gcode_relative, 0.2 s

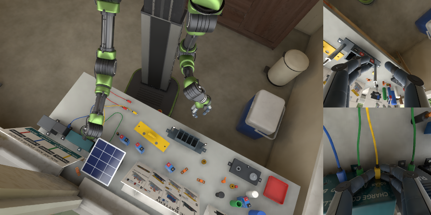R 661 -144 807, 9 12 -99, 9 99 13, 10, tips 0 -13 142, 12 15 145, -12 14 145. L 322 400 941, 21 16 -97, -49 87 3, 34, tips 0 26 146, 12 -25 147, -12 -25 147. Base. Camera 843 241 2175, -36 -5 -93, -33 94 8

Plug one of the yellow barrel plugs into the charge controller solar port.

T1 G91 G1 X0.0 Y0.0 Z0.0 A0.0 B0.0 C0.0 S13.4
T1 M100 (thumb) 0.0 0.8 0.5
T1 M100 (index) 0.0 -1.6 -0.3
T1 M100 (middle) 0.0 -1.8 -0.5
T2 G91 G1 X0.0 Y0.0 Z0.0 A0.0 B0.0 C0.0 S34.4
